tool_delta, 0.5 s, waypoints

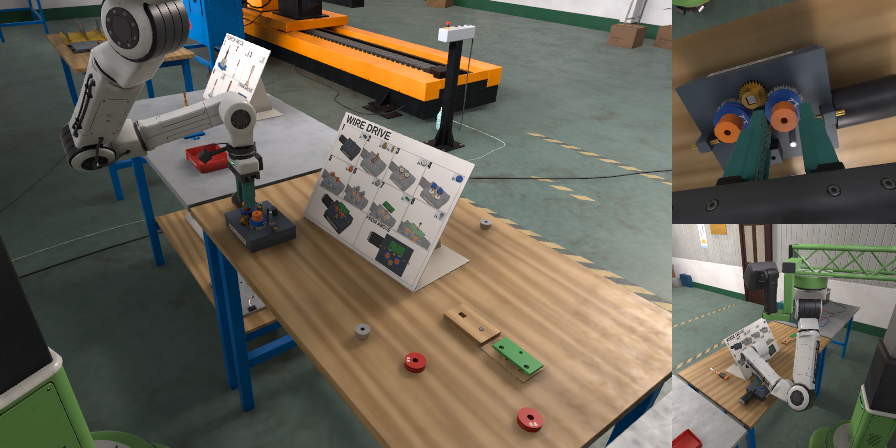R -226 606 1105, 0 100 0, -49 0 87, 29. Base. Camera 695, 0 52 85, 100 0 0

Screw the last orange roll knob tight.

R499500499500500383500 B500500500
